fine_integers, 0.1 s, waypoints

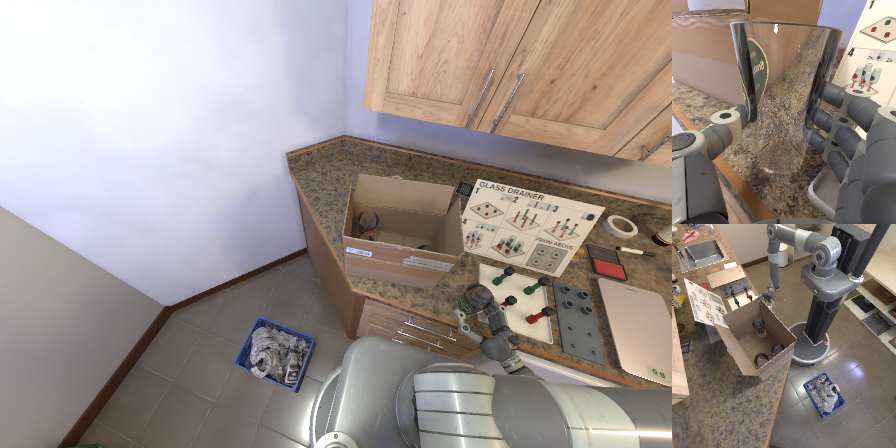R 423 -185 976, 78 63 0, 63 -78 0, 68, tips 0 -49 176, 30 47 178, 0 42 178, -30 41 179. Base. Camera 11 177 1852, 57 17 -81, 29 -96 0
42306,-18502,97551,-18238,-6523,-18312,6787,0,-4884,17610,3035,4731,17813,0,4233,17849,-3034,4073,17853,0,0,0

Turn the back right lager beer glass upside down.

42217,-18491,97560,-18228,-6542,-18249,4979,0,-3139,17346,3034,3744,17773,0,3297,17704,-3034,2995,17699,0,6,-12
